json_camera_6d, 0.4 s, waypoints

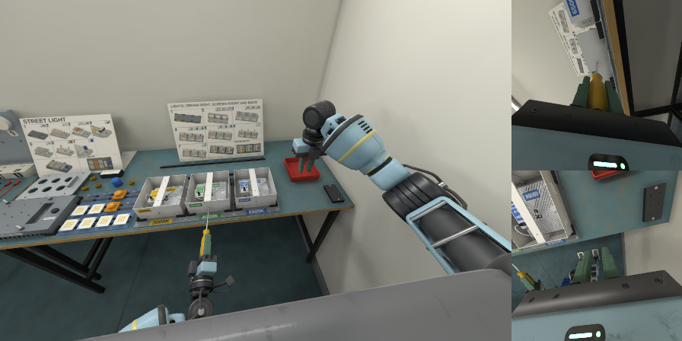R 182 -6 634, -1 75 67, 99 -9 11, 20. L -177 249 609, -13 -67 73, -50 69 53, 25. Base. Head -8 42. Camera 638, 0 -74 -67
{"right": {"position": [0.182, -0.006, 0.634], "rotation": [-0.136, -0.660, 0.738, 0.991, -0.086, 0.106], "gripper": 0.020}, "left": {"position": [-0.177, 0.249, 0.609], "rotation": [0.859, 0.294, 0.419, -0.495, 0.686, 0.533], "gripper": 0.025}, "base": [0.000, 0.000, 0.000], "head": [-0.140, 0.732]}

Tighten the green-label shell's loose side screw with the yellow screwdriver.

{"right": {"position": [0.183, -0.006, 0.634], "rotation": [-0.136, -0.660, 0.738, 0.991, -0.086, 0.106], "gripper": 0.020}, "left": {"position": [-0.179, 0.243, 0.616], "rotation": [0.858, 0.297, 0.419, -0.498, 0.685, 0.532], "gripper": 0.000}, "base": [0.000, 0.000, 0.000], "head": [-0.141, 0.730]}
